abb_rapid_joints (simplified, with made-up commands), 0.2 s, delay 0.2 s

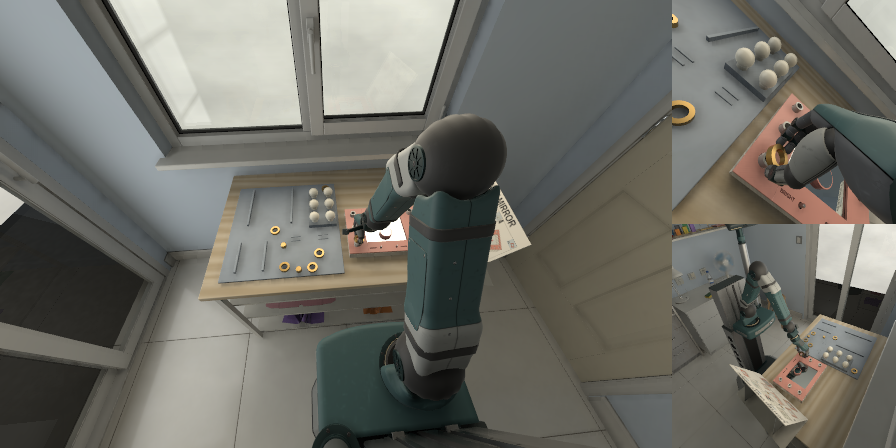R joints -3 23 134 -6 4, 485 39 834, -14 4 -99, 99 -1 -14, 30, tips 15 23 124, 21 69 125, 4 68 126. Torso joints 583. Base. Head -5 52. Camera 15 166 1528, 61 -6 -79, -9 -100 0
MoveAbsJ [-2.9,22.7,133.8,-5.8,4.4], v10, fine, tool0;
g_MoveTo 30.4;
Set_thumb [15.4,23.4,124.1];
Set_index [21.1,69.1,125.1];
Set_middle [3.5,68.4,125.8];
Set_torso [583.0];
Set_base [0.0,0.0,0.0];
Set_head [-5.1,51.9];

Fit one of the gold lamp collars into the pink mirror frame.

MoveAbsJ [-1.6,21.8,140.5,-20.4,7.6], v300, fine, tool0;
g_MoveTo 15.8;
Set_thumb [15.2,30.5,122.7];
Set_index [21.3,65.4,124.3];
Set_middle [3.8,64.6,124.7];
